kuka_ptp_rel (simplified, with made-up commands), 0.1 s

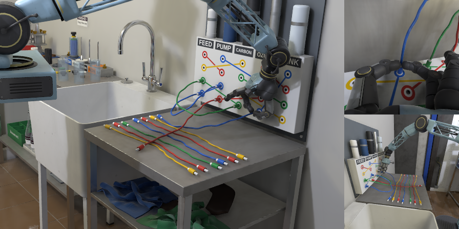R joints 8 65 3 63 26 56 -131, 924 20 942, 3 41 -91, -33 87 38, 1, tips 0 -14 159, 30 111 167, 0 10 160, -30 112 167. Torso joints 631. Base. Camera -32 -1335 1436, 40 87 -30, 91 -40 5

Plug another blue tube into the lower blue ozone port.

PTP_REL {A1 0.10, A2 0.03, A3 0.13, A4 -0.11, A5 0.08, A6 0.00, A7 -0.13}
GRIP(0.0)
SET_thumb({thumb_x 0.0, thumb_y 0.9, thumb_z -0.9})
